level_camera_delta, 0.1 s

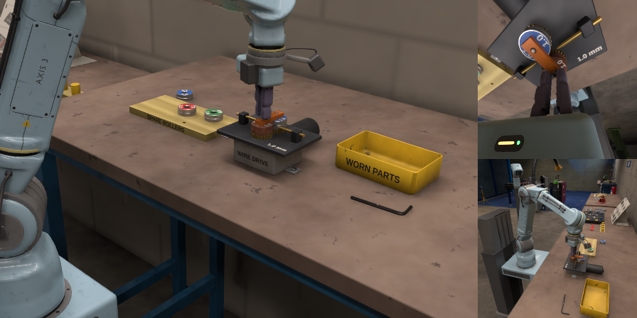R 54 369 986, 1 100 0, 44 0 -90, 9. Camera 478, 1 43 90, 100 -2 0

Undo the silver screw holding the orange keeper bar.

R500499501500456500491
